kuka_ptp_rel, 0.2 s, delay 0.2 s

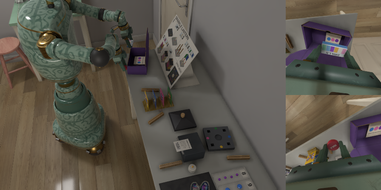R joints 104 35 -113 121 95 -87 127, 436 -137 936, 26 -5 -97, 17 98 0, 36. L joints 59 24 -54 108 97 -134 101, 491 99 950, 26 -5 -97, 18 98 0, 72. Torso joints 332. Base. Camera 484 -1363 1986, 3 68 -73, 99 -9 -4

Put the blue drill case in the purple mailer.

R: PTP_REL {A1 -0.01, A2 0.08, A3 0.00, A4 0.03, A5 -0.03, A6 0.03, A7 -0.05}
R: GRIP(32.3)
L: PTP_REL {A1 -1.93, A2 -2.47, A3 1.24, A4 -5.32, A5 -6.32, A6 3.95, A7 -6.69}
L: GRIP(65.6)
